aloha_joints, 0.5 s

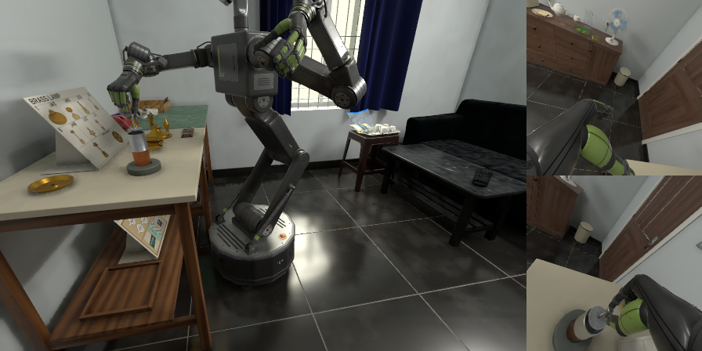R joints 82 20 -80 97 56 -64 41, 521 57 987, 8 6 -99, 77 63 10, 1, tips 16 35 125, 17 57 126, 6 45 63, -10 43 56, -22 42 51. L joints -40 56 103 141 83 -105 112, 253 462 1162, 75 -32 -57, -17 -94 30, 96, tips 15 12 123, 21 -106 124, 4 -106 125, -13 -107 122, -28 -104 102. Torso joints 415. Base. Camera 678 989 1142, -55 -72 -42, -79 62 -1
[-0.696, 0.970, 1.798, 2.468, 1.452, -1.839, 1.952, 1.00, 0.015, 0.012, 0.123, 0.021, -0.106, 0.124, 0.004, -0.106, 0.125, -0.013, -0.107, 0.122, -0.028, -0.104, 0.102, 1.423, 0.353, -1.392, 1.694, 0.978, -1.116, 0.709, 0.01, 0.016, 0.035, 0.125, 0.017, 0.057, 0.126, 0.006, 0.045, 0.063, -0.010, 0.043, 0.056, -0.022, 0.042, 0.051, 0.415, 0.000, 0.000, 0.000]

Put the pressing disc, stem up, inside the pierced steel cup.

[-0.696, 0.966, 1.795, 2.469, 1.450, -1.837, 1.950, 1.00, 0.015, 0.012, 0.123, 0.021, -0.106, 0.124, 0.004, -0.106, 0.125, -0.013, -0.107, 0.122, -0.028, -0.104, 0.102, 1.385, 0.355, -1.441, 1.695, 0.920, -1.080, 0.732, 0.00, 0.017, 0.045, 0.121, 0.018, 0.047, 0.122, 0.006, 0.044, 0.063, -0.010, 0.042, 0.056, -0.022, 0.042, 0.051, 0.416, 0.000, 0.000, 0.000]
